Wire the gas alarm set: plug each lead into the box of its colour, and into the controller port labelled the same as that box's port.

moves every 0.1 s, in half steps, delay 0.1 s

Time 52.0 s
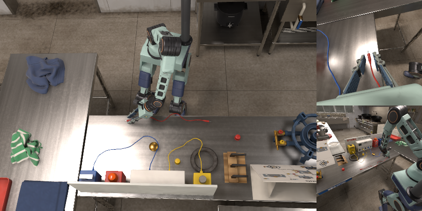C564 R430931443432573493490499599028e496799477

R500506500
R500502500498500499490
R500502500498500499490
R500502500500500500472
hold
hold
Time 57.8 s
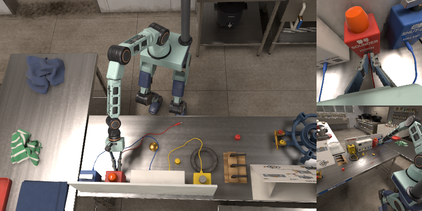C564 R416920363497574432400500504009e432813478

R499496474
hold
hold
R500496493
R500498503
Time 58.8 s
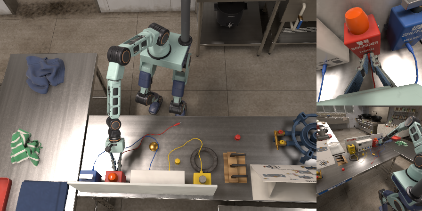C564 R416920362497573432400500505009e432813477

hold
hold
R498500499
hold
hold
hold
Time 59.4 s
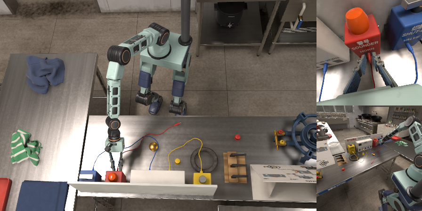C564 R416920363498573432400500504024e432813478

R502484514500496500503
R503466530502492501500
R506450545500484500500e473460552
R518450553500476500500e459462564
R532464557500466500500e454476565
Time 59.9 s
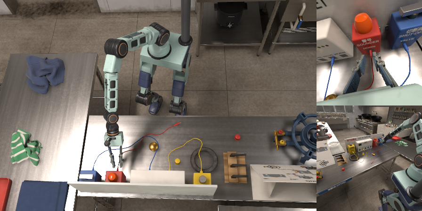C564 R418912370503573432400500495027e429807484

R554482555501456498500e452494557
R563498552501452498500e454508545
R566504552500450500500
R567506550500448500500
R566506549501448498500
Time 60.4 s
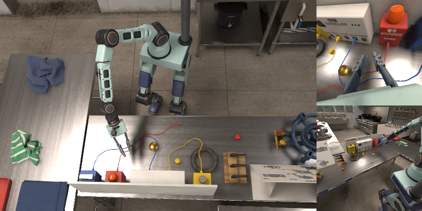C564 R433908385530573439411499455027e417805498

R566508549501450498500
R566506552501450498500
R569506552501448498500
R566506549501450498500
R564506551500450500500e497516488
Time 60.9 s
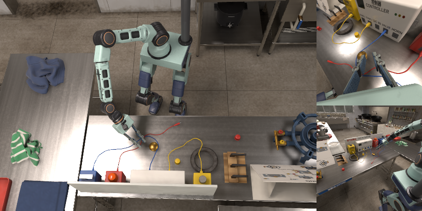C564 R451910399555573460441499419027e412809500

R564506551502450501500e499518484
R566506552503450500500e504518478
R564504551501450498500
R564504551500450500500
R564506551500450500500
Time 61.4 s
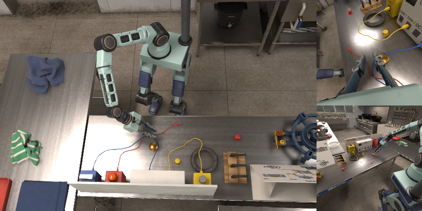C564 R468911413567574489485499401027e413813496

R564506548502452501500
R561508548503452500500
R554520541501458498500
R546532532500466500500e515528464
R538538523500476500500e511530468
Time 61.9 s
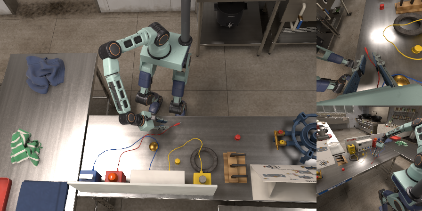C564 R484915425565574518527500404027e419816486

R531536516500482500500e510528473
R515524506
R503510502500498500500
hold
R500500500
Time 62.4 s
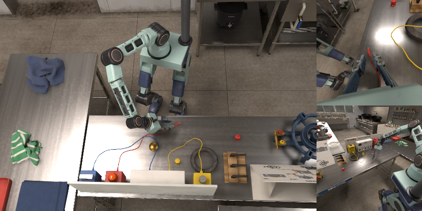C564 R490921428563574525538500407027e421822481

hold
hold
R514510505
R528520513
R537526518500498500500
R535526516
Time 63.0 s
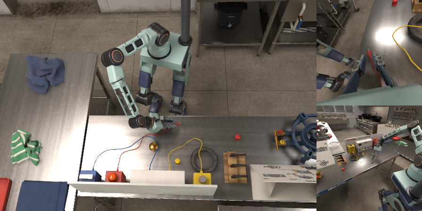C564 R494924430563574525538500407027e421822480

R528526513
R517524508
R509522504
R504518501
R502512501
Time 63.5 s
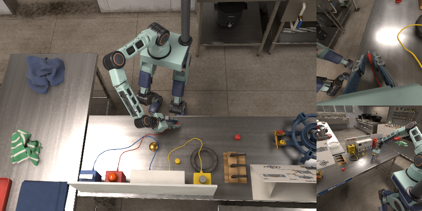C564 R499931433562574526539500408027e423825477

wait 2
R500506500
R498504499500500500490
R498502499500500500490
R500502500499500502490
hold
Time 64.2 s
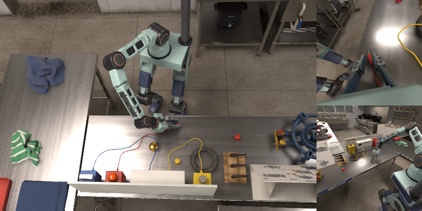C564 R499931433563573526539500408027e423826477

hold
R498504499500500500490
R500502497500500500483
hold
hold
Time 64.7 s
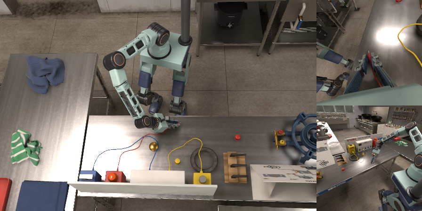C564 R499931433562574526539500408011e423825477

hold
hold
hold
R498478499500506500500
R498452496500512500500
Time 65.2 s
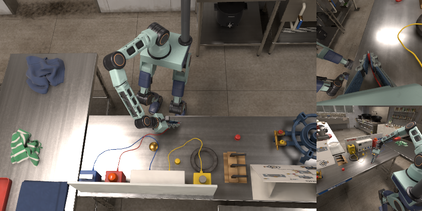C564 R499931433562574526539500408009e423825477

R495422494500518500500e490446540
R491400488500524500500e489432554
R484392481500532500500
R478392473501540498500
R469410464500544497500
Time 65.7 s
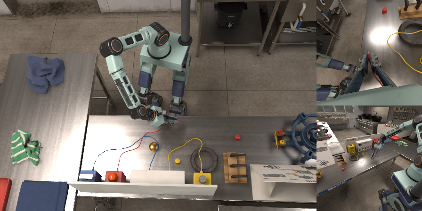C564 R497909430565575512519500402009e422809489

R461428456500548497500
R454454448501552498500
R449476444500552500500e499478534
R446492442498550499500
R444500441498552499500
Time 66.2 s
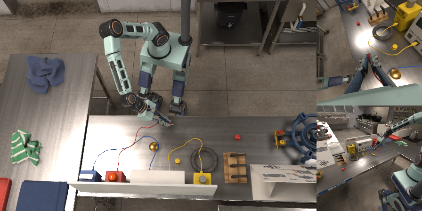C564 R486892417565574482473500404009e423795504

R443504440500552500500
R443504442499550502500
R443506442499552502500
R443504442499552502500
R444504441500552500500
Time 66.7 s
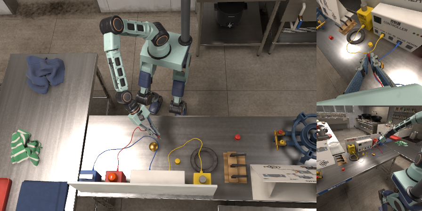C564 R470893401549574454431500427009e425792506

R443506440500552500500
R444510438499552502500
R447518440500552503500
R455530444500548503500
R465542446499540502500
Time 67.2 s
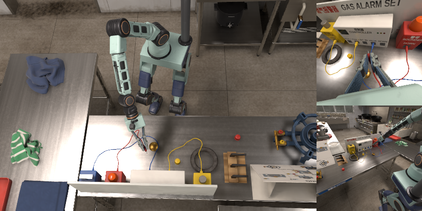C564 R455896385522574436405501468009e436790499

R476552452499532502500
R484560461500526500500
R492564464500520500500
R496562469499516502500
R500554477499512502500
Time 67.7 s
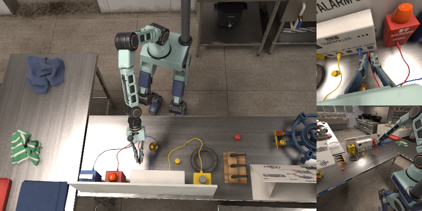C564 R448910372502574433400500497009e444797483

R500544483502510501500
R500524487
R502508491
R499498494
hold
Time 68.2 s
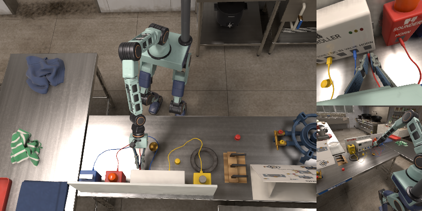C564 R448920368497574433400500504009e447804476

R501500498
hold
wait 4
R502500501
hold
hold
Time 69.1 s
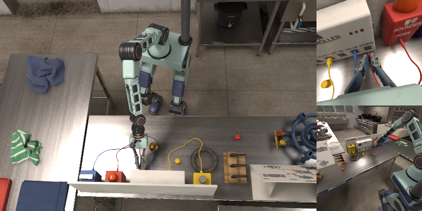C564 R448920367497574433400500504009e447804475

hold
R498502496
R499504492
R500502490
R500500490
R500500490
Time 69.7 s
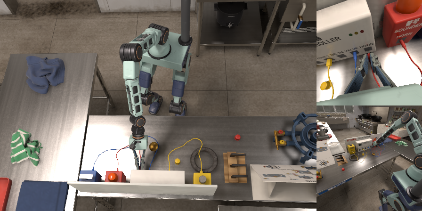C564 R448920366497574433400500504009e448805474

R499500492
R499500492
R499500492
hold
hold
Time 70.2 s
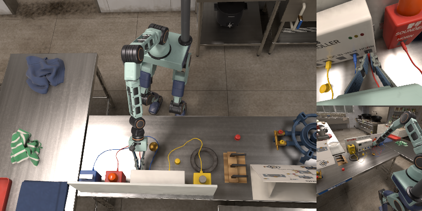C564 R448920364497574433400500504009e450806473

hold
R502498494
R501498488
R500498483
R500498480497498500500
R500496480
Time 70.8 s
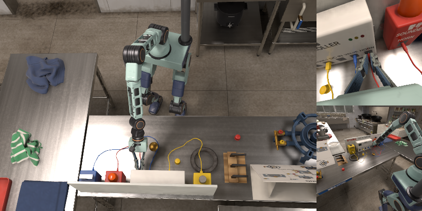C564 R448920362497575434400500504009e452806472

R501496476
hold
hold
hold
R502498494
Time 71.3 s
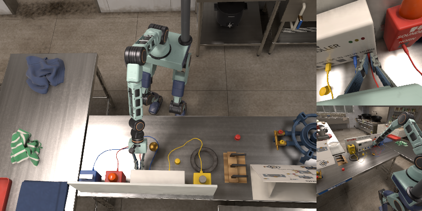C564 R447920361497575434400500504009e453807471

R502500504
hold
R502498504
hold
hold
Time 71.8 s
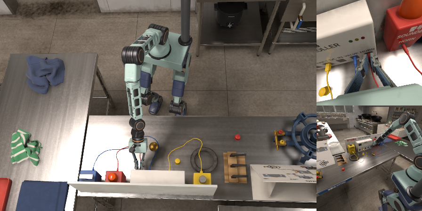C564 R448920361497574432400499504009e450807472

R502498504500500500514
hold
hold
hold
hold
hold
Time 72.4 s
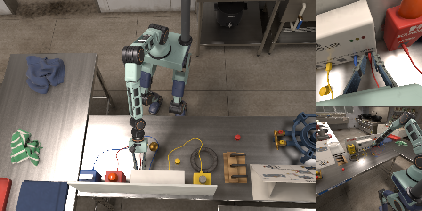C564 R448920362497574432400499504024e450807472

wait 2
R500486513
R501470528500500500508
R502450541
R503440550501500498524
R503428552
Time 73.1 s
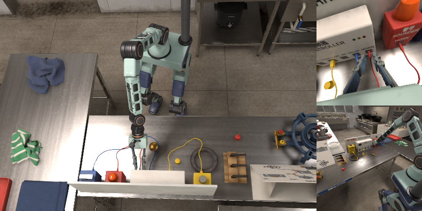C564 R448914367497574432400499504029e450801477

R502420554500500500523
R500418553
R501422548501500498527
R504440535
R502462521
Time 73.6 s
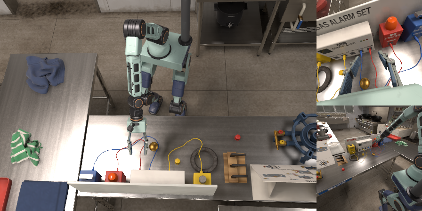C564 R449893381497573432400500504071e456783495

R500482510
hold
hold
hold
hold
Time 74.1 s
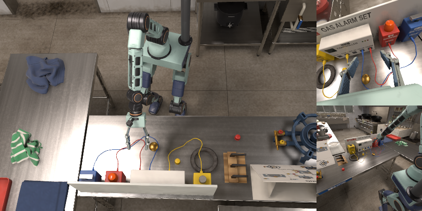C564 R449888384497574433400500504080e460780499

hold
hold
hold
hold
hold
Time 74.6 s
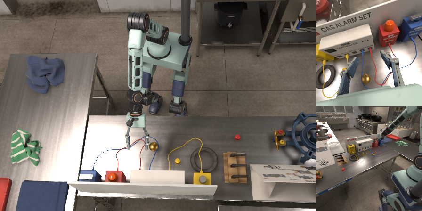C564 R449888384497574433400500504080e460780499

done
